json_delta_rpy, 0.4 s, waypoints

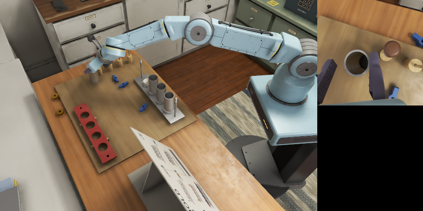R 874 -208 960, 60 -38 -70, -53 -85 1, 54. Camera 640 693 1703, -4 -64 -76, -100 7 -2

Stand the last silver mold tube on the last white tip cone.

{"arm": {"position": {"x": 1.9, "y": 2.4, "z": -23.2}, "rotation": {"roll": 0.0, "pitch": -0.1, "yaw": 0.0}, "grip": 0.72}}
